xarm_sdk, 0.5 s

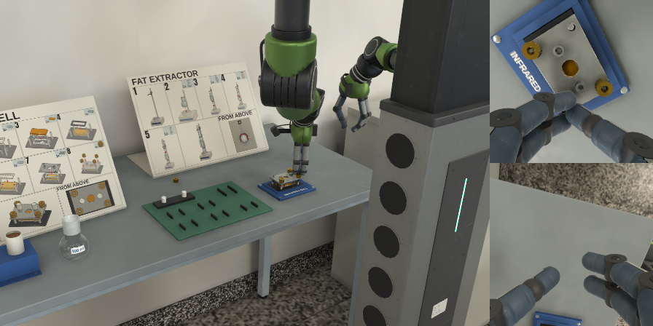R 389 -289 142, 0 0 -100, -95 -32 0, 20, tips 0 -19 146, 12 18 146, -12 18 146. L 365 -76 57, -1 1 -100, 82 -58 -1, 0, tips 0 4 144, 12 -4 145, -12 -6 147. Base. Camera -678 854 681, 75 -53 -40, -57 -82 2
right.set_servo_cartesian([388.9, -289.3, 142.3, 179.8, -0.2, -71.3])
right.set_gripper_position(133)
right.move_thumb(0.0, -19.0, 145.5)
right.move_index(11.5, 17.9, 146.4)
right.move_middle(-11.5, 17.8, 146.3)
left.set_servo_cartesian([364.6, -76.1, 57.5, -179.5, -0.1, 54.6])
left.set_gripper_position(0)
left.move_thumb(0.0, 3.8, 143.7)
left.move_index(11.5, -4.5, 145.4)
left.move_middle(-11.5, -6.2, 146.7)
base.move(0.0, 0.0, 0.0)

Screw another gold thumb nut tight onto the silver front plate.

right.set_servo_cartesian([388.8, -289.6, 142.2, 179.8, -0.2, -71.3])
right.set_gripper_position(138)
right.move_thumb(0.0, -19.1, 145.5)
right.move_index(11.5, 18.6, 146.9)
right.move_middle(-11.5, 17.9, 146.3)
left.set_servo_cartesian([364.6, -76.5, 60.9, -179.8, 0.0, 53.0])
left.set_gripper_position(2)
left.move_thumb(0.0, 5.8, 143.3)
left.move_index(11.5, -7.5, 144.9)
left.move_middle(-11.5, -6.7, 145.2)
base.move(-0.1, 0.1, 0.0)
